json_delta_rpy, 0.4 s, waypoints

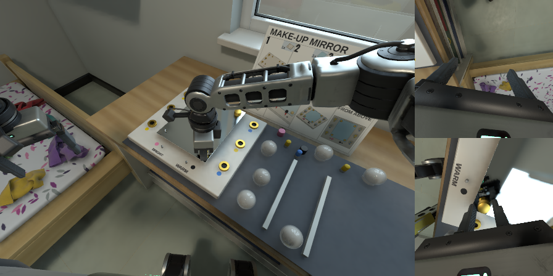R 411 41 66, 0 0 -100, 99 12 0, 34. L 300 385 156, 0 0 -100, -61 79 0, 104. Base. Head 5 52. Camera 115 6 509, 61 5 -79, 8 -100 0

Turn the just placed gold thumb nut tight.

{"right": {"position": {"x": 0.2, "y": 0.1, "z": 0.1}, "rotation": {"roll": -0.3, "pitch": 0.1, "yaw": 51.6}}, "left": {"position": {"x": 0.2, "y": 0.2, "z": -0.2}}}
